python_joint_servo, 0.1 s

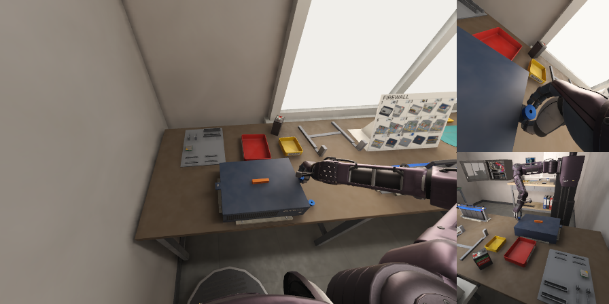R joints 91 82 -129 112 27 -45 90, 416 -397 102, 0 0 -100, 91 -40 0, 27, tips 11 19 104, 20 58 105, 6 59 105, -8 35 47, -18 35 43. Torso joints 761. Base. Head -12 48. Camera 127 -20 661, 66 -14 -74, -21 -98 0
arm.servo_j([1.592, 1.432, -2.250, 1.955, 0.476, -0.782, 1.568])
arm.gripper.move(0.027)
arm.move_thumb(0.011, 0.019, 0.104)
arm.move_index(0.020, 0.058, 0.105)
arm.move_middle(0.006, 0.059, 0.105)
arm.move_ring(-0.008, 0.035, 0.047)
arm.move_little(-0.018, 0.035, 0.043)
torso.move(0.761)
base.move(0.000, 0.000, 0.000)
head.move(-0.211, 0.836)

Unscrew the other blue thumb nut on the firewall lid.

arm.servo_j([1.498, 1.311, -2.134, 1.972, 0.568, -1.176, 1.997])
arm.move_index(0.020, 0.059, 0.105)
arm.move_ring(-0.008, 0.033, 0.049)
arm.move_little(-0.018, 0.033, 0.045)
torso.move(0.760)
head.move(-0.210, 0.837)
